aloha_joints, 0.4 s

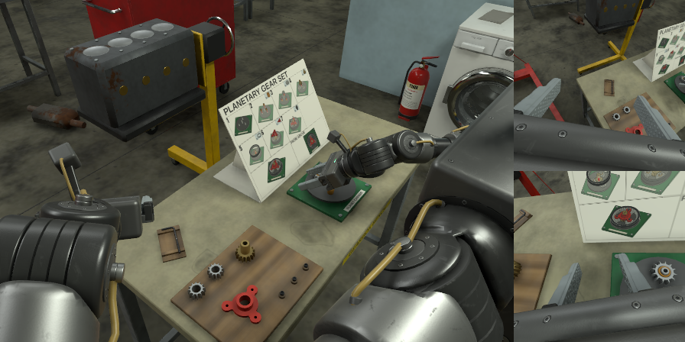R joints 20 39 -49 124 -18 -63 -116, 509 -169 106, 73 25 -64, 32 -95 0, 56. L joints 51 87 -29 132 -55 -3 -77, 491 382 403, 72 -40 -56, -53 -84 -8, 110. Torso joints 824. Base. Camera 45 527 821, 53 -56 -64, -72 -69 1
[0.887, 1.517, -0.498, 2.309, -0.952, -0.055, -1.350, 1.00, 0.358, 0.687, -0.850, 2.164, -0.313, -1.105, -2.027, 0.51, 0.824, 0.000, 0.000, 0.000]

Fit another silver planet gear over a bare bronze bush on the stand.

[0.886, 1.518, -0.499, 2.308, -0.950, -0.054, -1.351, 1.00, 0.493, 0.522, -0.938, 2.072, -0.560, -1.004, -1.976, 0.51, 0.824, 0.000, 0.000, 0.000]
